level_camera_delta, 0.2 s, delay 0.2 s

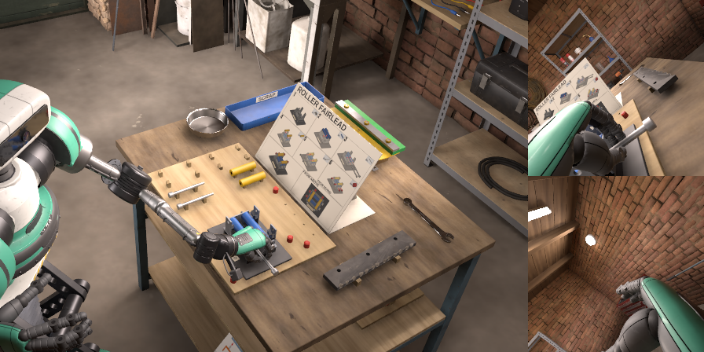R -254 843 633, 73 -12 68, 67 -11 -74, 96, tips 15 -12 123, 21 106 124, 4 106 125, -13 107 122, -28 104 102. L 106 1342 1189, 34 89 29, -76 44 -48, 5, tips 15 -37 124, 24 -57 125, 7 -56 125, -10 -43 56, -22 -42 51. Base. Camera 1417, 5 66 75, 100 -8 0

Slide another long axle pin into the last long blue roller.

R500500500 L500500500500500500503t500502500i500498500m500498500r500500500l500500500 B500500500
